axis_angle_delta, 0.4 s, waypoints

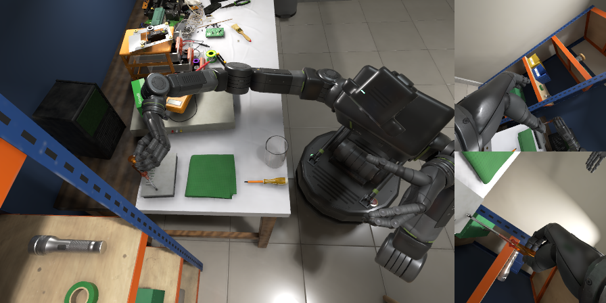R 839 -344 949, 97 18 -19, -20 98 -9, 15, tips 15 30 124, 21 60 125, 4 60 124, -13 59 121, -28 57 110. L 530 99 1047, 57 -82 5, -82 -57 8, 96, tips 15 12 123, 21 -106 124, 4 -106 125, -13 -107 122, -28 -104 102. Camera 847 73 1530, -30 -42 -86, -74 67 -7

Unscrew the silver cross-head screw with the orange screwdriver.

right position: 0.0 0.3 0.0; rotation: -0.01 0.01 -1.00 22.1; gripper: 0.0; thumb: 0.5 4.3 -2.2; index: -0.3 -2.9 -1.5; middle: 0.1 -0.8 -0.3; ring: 0.1 -0.7 -0.3
left position: -0.1 0.0 0.1; rotation: -0.09 -0.62 0.78 0.2
